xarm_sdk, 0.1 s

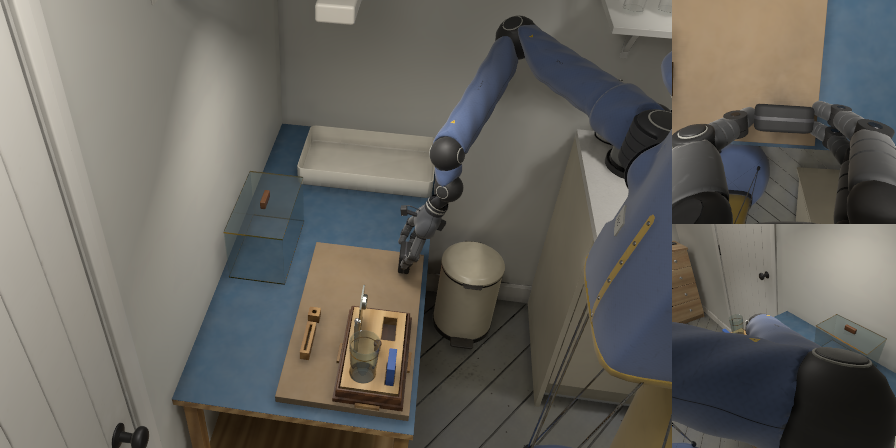R 600 -335 87, 34 0 -94, 3 -100 1, 70, tips 0 -47 176, 15 46 178, -15 46 178. Base. Camera 577 1145 1463, 12 -75 -66, -99 -17 2
arm.set_servo_cartesian([599.9, -334.9, 86.9, 179.7, -20.2, 1.6])
arm.set_gripper_position(393)
arm.move_thumb(0.0, -46.9, 176.1)
arm.move_index(15.2, 46.1, 177.8)
arm.move_middle(-15.2, 46.1, 178.1)
base.move(0.0, 0.0, 0.0)

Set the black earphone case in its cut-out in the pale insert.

arm.set_servo_cartesian([600.0, -334.4, 92.6, 179.7, -20.2, 1.6])
arm.set_gripper_position(309)
arm.move_thumb(0.0, -30.3, 173.1)
arm.move_index(15.2, 33.2, 175.9)
arm.move_middle(-15.2, 33.1, 176.2)
